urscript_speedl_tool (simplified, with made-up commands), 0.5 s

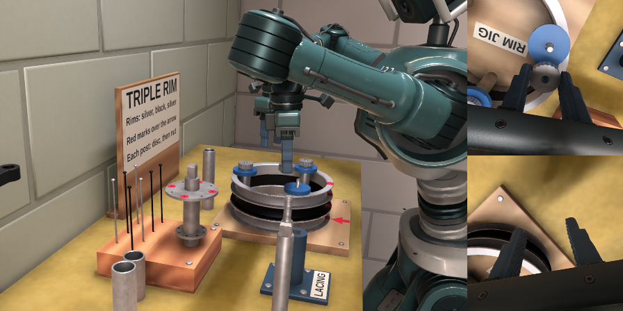R 114 313 1200, 0 100 0, 65 0 76, 49. L 125 292 925, 7 100 -2, -7 -1 -100, 33. Base. Camera 456, 1 29 96, 100 -4 0

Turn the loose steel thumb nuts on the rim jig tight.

right: speedl(in_tool([0.000, 0.000, 0.000, 0.00, 0.00, 0.00]), a=5)
right: rq_move(142)
left: speedl(in_tool([0.046, 0.000, 0.023, 0.00, 0.00, 0.00]), a=5)
left: rq_move(255)
set_base([0.000, 0.000, 0.000])
